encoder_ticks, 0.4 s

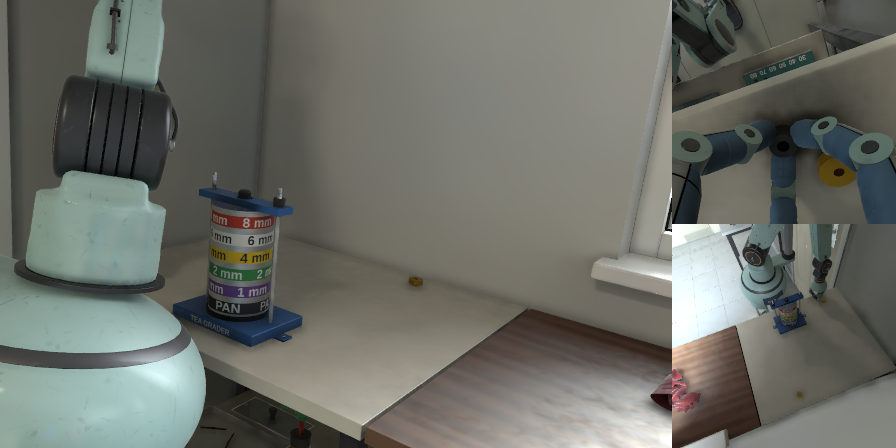R joints -47 29 137 -45 10 58, 188 248 764, 0 0 -100, 84 55 1, 13, tips 0 -15 146, 12 7 146, -13 7 146. Torso joints 227. Base. Camera -576 -576 1168, 87 44 -23, 47 -88 10
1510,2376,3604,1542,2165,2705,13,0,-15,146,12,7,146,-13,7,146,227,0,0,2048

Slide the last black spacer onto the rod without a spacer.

1504,2331,3610,1662,2197,2588,0,0,-4,141,-2,-1,138,1,-1,138,227,0,0,2048
